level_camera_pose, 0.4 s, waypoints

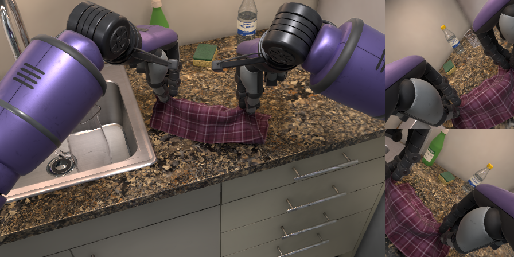R 123 630 783, 0 100 6, -7 -6 100, 0, tips 26 74 217, 42 94 220, 11 89 218, -17 75 98, -39 74 89. L -94 591 801, 5 99 16, -30 17 -94, 0, tips 26 -69 219, 42 -90 219, 12 -90 219, -18 -75 98, -39 -73 89. Camera 713, -3 67 74, 100 4 0
R531657446500600506493494600000t500500500i500500500m500500500r500500500l500500500 L476648450505599516470517406000t500500500i500500500m500500500r500500500l500500500

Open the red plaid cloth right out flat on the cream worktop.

Rt502517494i498492497m499494497r499500500l501500500 Lt502478493i497510496m499510495r500499500l501500500
